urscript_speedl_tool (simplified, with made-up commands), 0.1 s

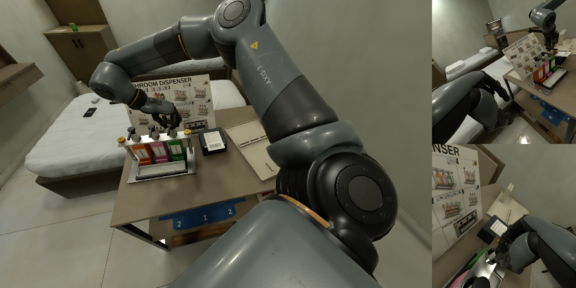R -181 362 429, 2 100 5, 94 -3 33, 15, tips 19 32 123, 25 66 125, 6 62 124, -14 43 56. L -629 261 150, 34 94 6, -15 12 -98, 12, tips 17 -26 124, 25 -67 125, 6 -44 75, -13 -40 66. Base. Head -38 48. Camera 565, 0 74 67, 100 0 0

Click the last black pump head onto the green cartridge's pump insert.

right: speedl(in_tool([0.000, 0.000, 0.000, 0.00, 0.00, 0.00]), a=5)
right: rq_move(254)
right: set_thumb([0.000, 0.000, 0.000])
right: set_index([0.000, 0.000, 0.000])
right: set_middle([0.000, 0.000, 0.000])
right: set_ring([0.000, 0.000, 0.000])
left: speedl(in_tool([0.000, 0.000, 0.000, 0.00, 0.00, 0.00]), a=5)
left: rq_move(222)
left: set_thumb([0.000, 0.000, 0.000])
left: set_index([0.000, 0.000, 0.000])
left: set_middle([0.000, 0.000, 0.000])
left: set_ring([0.000, 0.000, 0.000])
set_base([0.000, 0.000, 0.00])
set_head([0.00, 0.00])
